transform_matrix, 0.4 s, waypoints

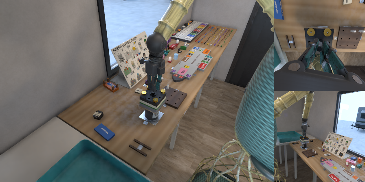R 569 91 222, -1 0 -100, -18 -98 1, 16. Base. Camera 193 676 744, 50 -60 -63, -77 -64 0
matrix: 0.984 -0.178 -0.009 0.569 -0.178 -0.984 -0.005 0.091 -0.008 0.006 -1.000 0.222; gripper: 0.016
base: 0.000 0.000 0.000

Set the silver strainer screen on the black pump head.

matrix: 0.982 -0.190 -0.005 0.569 -0.190 -0.982 -0.003 0.091 -0.005 0.004 -1.000 0.220; gripper: 0.012
